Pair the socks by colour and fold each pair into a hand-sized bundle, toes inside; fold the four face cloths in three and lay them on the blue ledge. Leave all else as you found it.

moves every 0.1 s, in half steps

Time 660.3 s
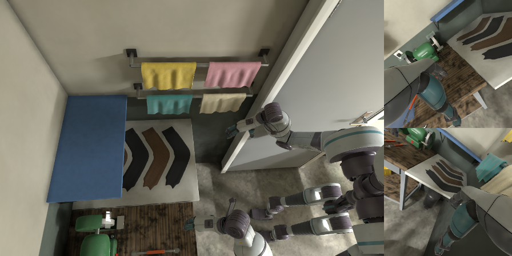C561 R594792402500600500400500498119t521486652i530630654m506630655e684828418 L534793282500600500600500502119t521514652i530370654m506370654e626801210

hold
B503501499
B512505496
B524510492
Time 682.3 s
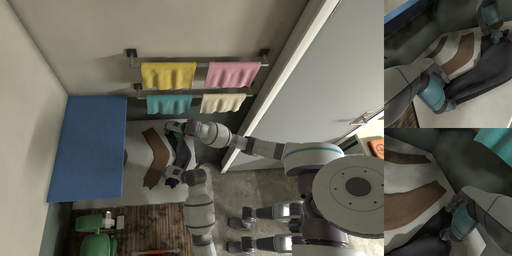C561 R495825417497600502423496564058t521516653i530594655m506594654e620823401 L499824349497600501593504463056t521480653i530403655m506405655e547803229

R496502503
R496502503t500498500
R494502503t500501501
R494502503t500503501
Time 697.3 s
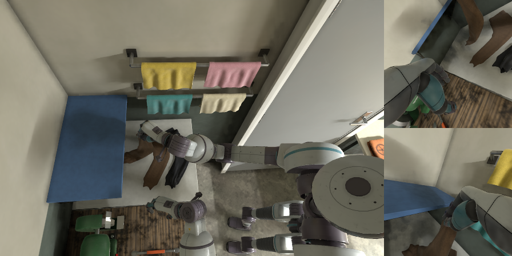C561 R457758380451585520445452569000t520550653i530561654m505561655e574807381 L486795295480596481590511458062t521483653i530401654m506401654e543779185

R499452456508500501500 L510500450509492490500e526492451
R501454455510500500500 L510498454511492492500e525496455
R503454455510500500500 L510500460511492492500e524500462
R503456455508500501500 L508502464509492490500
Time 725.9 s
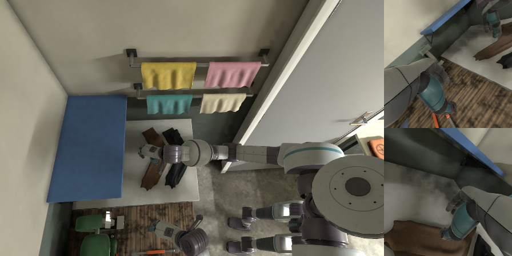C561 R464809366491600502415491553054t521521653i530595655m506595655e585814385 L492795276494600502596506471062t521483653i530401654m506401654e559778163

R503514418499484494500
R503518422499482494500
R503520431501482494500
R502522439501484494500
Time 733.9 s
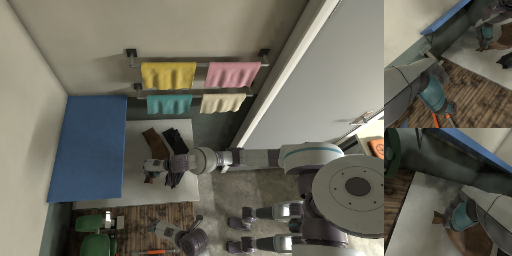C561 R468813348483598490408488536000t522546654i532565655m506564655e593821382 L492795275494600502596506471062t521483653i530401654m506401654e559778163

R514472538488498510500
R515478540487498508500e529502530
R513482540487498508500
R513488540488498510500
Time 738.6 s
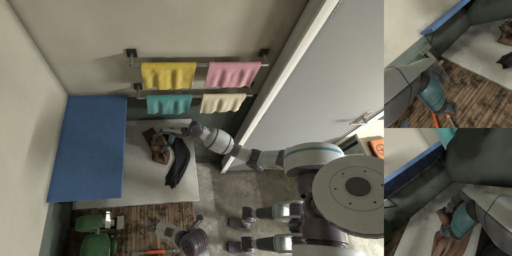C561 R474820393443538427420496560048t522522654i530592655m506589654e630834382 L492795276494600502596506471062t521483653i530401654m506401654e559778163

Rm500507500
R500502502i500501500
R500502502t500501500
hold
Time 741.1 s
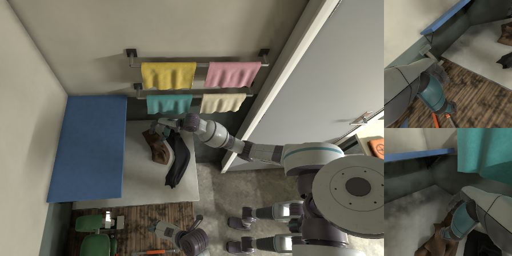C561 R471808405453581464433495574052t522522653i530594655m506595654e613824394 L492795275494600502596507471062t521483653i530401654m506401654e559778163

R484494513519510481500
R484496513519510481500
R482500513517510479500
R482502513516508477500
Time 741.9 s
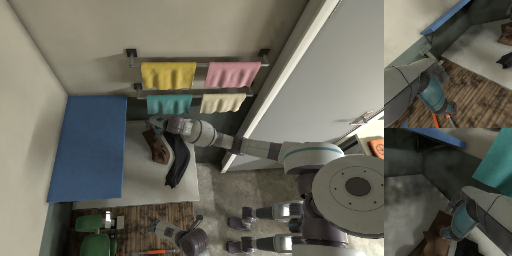C561 R465810413478597491442495581052t522522653i530594655m506595654e594813398 L492795276494600502596506471062t521483653i530401654m506401654e559778163

R482520515514508477500
R484518513515508479500
R486516511511506484500
R489514508510504486500
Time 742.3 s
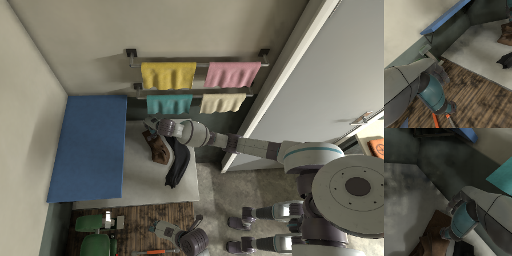C561 R462815416493600501445495584052t522522653i530594655m506595654e586808398 L492795275494600502596506471062t521483653i530401654m506401654e559778163

R493510505507504491500
R496506503503502495500
hold
hold
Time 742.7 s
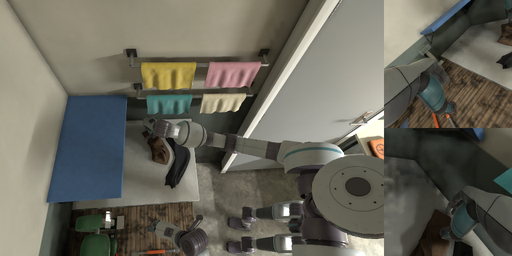C561 R461816417497600504447495584052t522522653i530594655m506595654e584806397 L492795276494600502596506471062t521483653i530401654m506401654e559778163

hold
R496502503t500504500i500496500m500496500
R493504507t500508500i500493500m500493500
R488508510t500510500i500490500m500490500
R486512513t500505500i500495500m500495500
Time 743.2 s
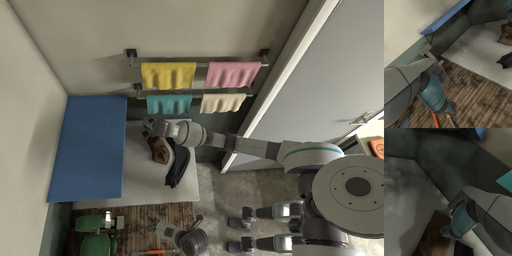C561 R460817418497600504447495584041t522527654i530589655m506589655e583806397 L492795275494600502596506471062t521483653i530401654m506401654e559778163

R486516513498500498500t500504500i500495500m500495500
R486520514t500502499m500499499
R488522512t500508498i500494499m500497499
R493524507t499500500i500499500m500501500
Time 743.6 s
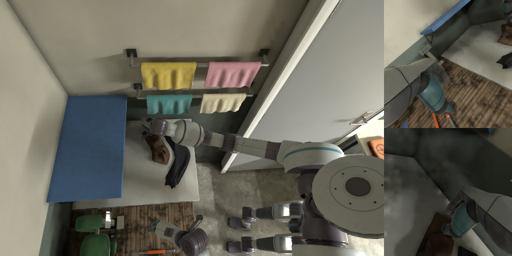C561 R457821421499600503447497584028t522534653i530582655m506584654e581805397 L492795276494600502596506471062t521483653i530401654m506401654e559778163

R495524505t500503499i500497499m500499500
R496522503t500497501i500502501m500500501
R498518502t500499501m500499501
R500514500i500502500
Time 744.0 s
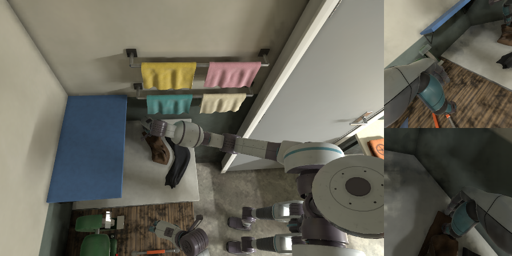C561 R456826422498600503447497584028t522534653i530582655m506583655e582806396 L492795276494600502596506471062t521483653i530401654m506401654e559778163

hold
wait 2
Rt500499500
hold
Rt500504500i500498501m500496500
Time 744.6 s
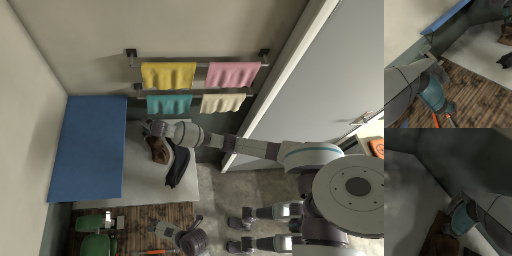C561 R456826422498600503447496584028t521534653i530582654m506583655e582806396 L492795275494600502596506471062t521483653i530401654m506401654e559778163

R502502500t500505500i500496501m500494500
R502502498t500505500i500495500m500494500
R502502498t500505500i500493500m500494500
R502502498t500505500i500493500m500494500
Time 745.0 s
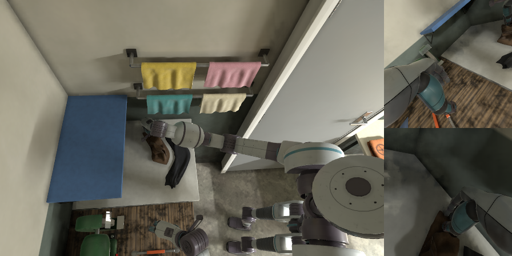C561 R457826421498600503447496584017t522539654i530577655m506576655e582806396 L492795275494600502596506471062t521483653i530401654m506401654e559778163

R502502498t500505500i500493500m500494500
R502502498t500505499i500492499m500494499
R501502496t500506499i500493499m500494499
Rt500505500i500494500m500494500
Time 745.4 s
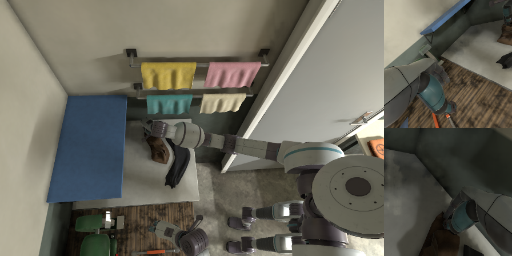C561 R457827421498600503447496584001t522546653i530566655m506567654e583807396 L492795275494600502596506471062t521483653i530401654m506401654e559778163

R502500498i500495500
R502500498t500504500i500494499m500495500
R502502498t500506500m500496500
R502502498t500504499i500497499m500499500
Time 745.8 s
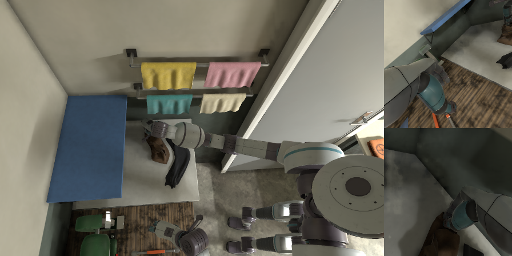C561 R457826420498600503447496584000t521547655i530566656m506562655e583807396 L492795276494600502596506471062t521483653i530401654m506401654e559778163

Rt501514496i500489496m500496498
Rt502524491i499482493m501492496
Rt503531487i498477490m501490495
hold
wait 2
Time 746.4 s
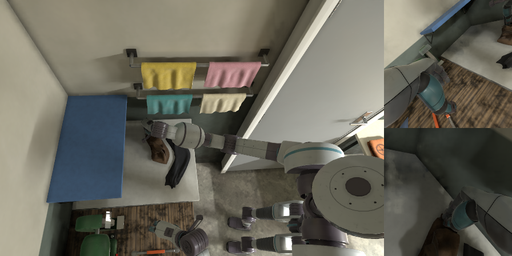C561 R458826420498600503447496584000t521549654i532564655m506560654e583807396 L492795275494600502596506471062t521483653i530401654m506401654e559778163

hold
R500494498
R500488498502500502500
R501478496505500503500
R503472493507500505500
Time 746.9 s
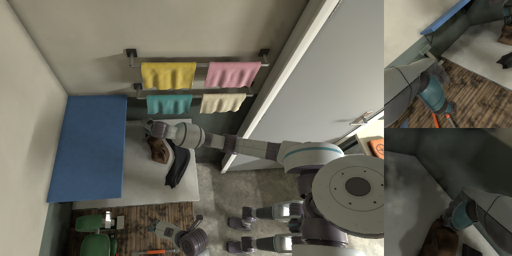C561 R458825420497600504447495584000t521549654i532564655m506560654e583807396 L492795276494600502596506471062t521483653i530401654m506401654e559778163

R504464489509500507500e504498510
R504462487511500506500t504529488
R506460485511502506500
R507462481513502508500
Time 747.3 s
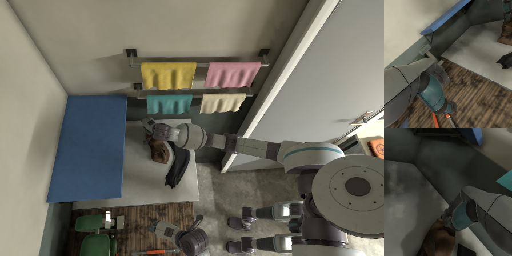C561 R458817418493599511447487584000t521549654i532564655m506560654e584807397 L492795276494600502596506471062t521483653i530401654m506401654e559778163

R510464476516502510500
R511464472518504509500
R513466467518504509500
R514474465516504510500
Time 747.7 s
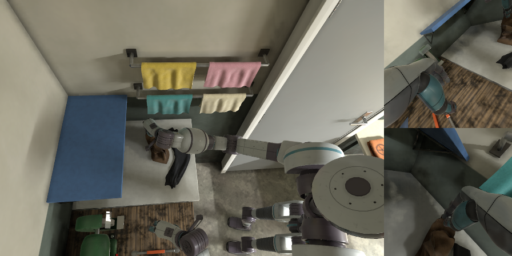C561 R460808412485596524451472582000t521549654i532564655m506560654e586809396 L492795275494600502596506471062t521483653i530401654m506401654e559778163

R516482465516504510500
R514484463518504509500
R515484459518504509500
R517488457518506509500e505506493
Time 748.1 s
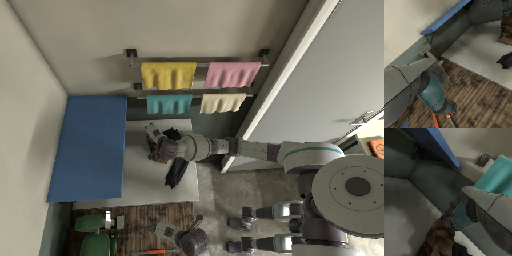C561 R464804405479591536456458579000t521549654i532564655m506560654e588812394 L492795276494600502596506471062t521483653i530401654m506401654e559778163

R517494457517506507500
R515496457517506507500
R515502457515504508500
R515504459515504508500
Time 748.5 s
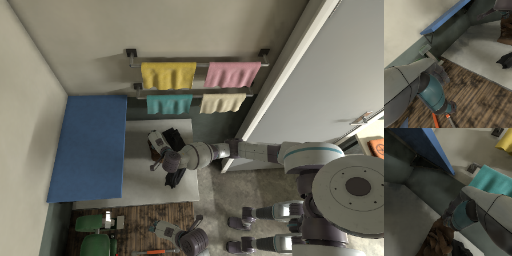C561 R467803397476585547461447575000t521549654i532564655m506560654e589814392 L492795276494600502596506471062t521483653i530401654m506401654e559778163

R516510461515504506500
R515514459513504506500
R514518463511502506500
R511518470511502504500
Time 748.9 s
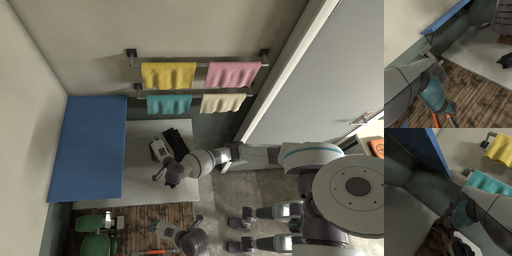C561 R470805388472578556466437570000t521549654i532563655m506560654e591817389 L492795275494600502596506471062t521483653i530401654m506401654e559778163

R509514478509502503500
R506510485507502503500
R503506491e500500502
R502504498
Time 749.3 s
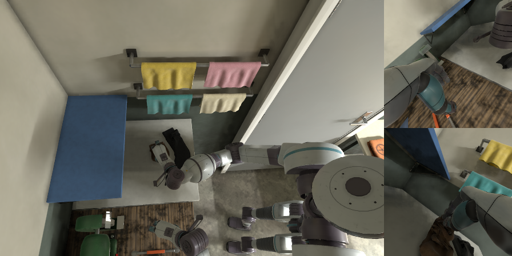C561 R471807384471574560468433567000t521549654i532563655m506560654e592818387 L492795275494600502596506471062t521483653i530401654m506401654e559778163

hold
hold
hold
hold
R501502496498500498500
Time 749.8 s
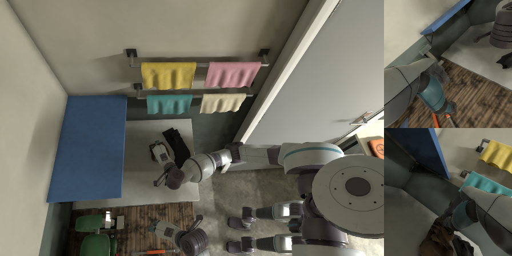C561 R472807385471574560468433567000t521549654i532563655m506560654e592818388 L492795275494600502596506471062t521483653i530401654m506401654e559778163

R503504491
R504506485496502499500e501508480
R505510481493502497500e503516467
R506512477491502495500e507522454
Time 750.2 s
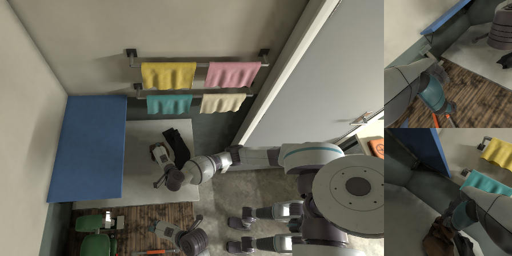C561 R472808382473577558468436570000t521549654i532563655m506560654e592819384 L492795276494600502596507471062t521483653i530401654m506401654e559777163

R508516474491502495500e507522454
R506516477491502497500e507520454
R507520479491502495500e506518461
R507524479491502495500e503512469
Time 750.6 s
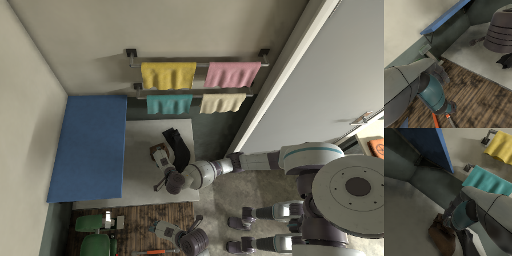C561 R474813376477582552466443575000t521549654i532564655m506560654e594824374 L492795275494600502596506471062t521483653i530401654m506401654e559778163

R505522481491502495500
R504522485491502495500
R504520487491502495500
R503514491493502497500
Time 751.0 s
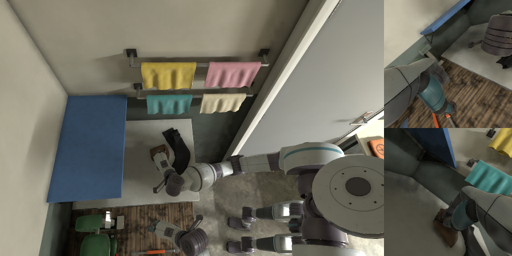C561 R475817373480585548466448578000t521549654i532564655m506560654e594825370 L492795276494600502596506471062t521483653i530401654m506401654e559778163

R501510494496500499500
hold
R502504500
hold
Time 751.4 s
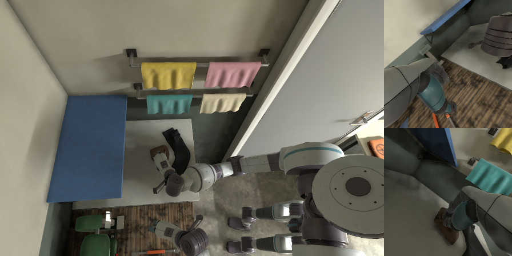C561 R475818372480586546466450579000t521549654i532564655m506560654e594826369 L492795276494600502596506471062t521483653i530401654m506401654e559778163

R500502500
hold
R500500498498500500500t504527489i497481492m501493496
R500500498498500498500t502514494i497492496m500502498
R501502496498500498500t501496499i498509500m500515501
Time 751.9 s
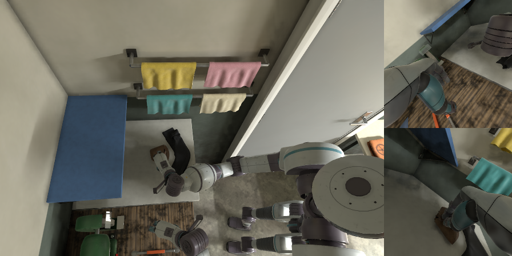C561 R475819372481587545465451580000t520549653i531565655m506563654e594826369 L492795276494600502596506471062t521483653i530401654m506401654e559778163

R501504496496500499500t500487500i498516501m500514501
R501504496496500499500t502484501i499517501m500516501
R501502496496500499500t500489501i499510499m500509500
R501502496t500496500i499503499
